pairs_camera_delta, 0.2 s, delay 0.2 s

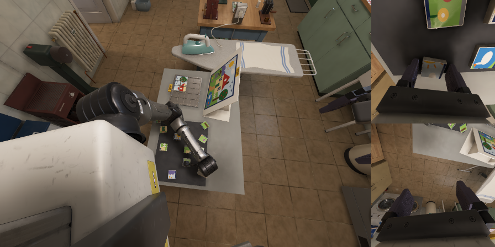R 317 14 236, 0 36 93, -26 -90 35, 94. L 102 264 740, 0 37 93, 35 -87 34, 60. Base. Head 75 69. Camera 813, 0 -36 -93

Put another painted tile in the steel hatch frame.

L: position x=+0 y=+1 z=+2 rotation rx=+0.0 ry=-0.4 rz=+0.2 grip=-24 | head pan=+0.0 tilt=-0.1
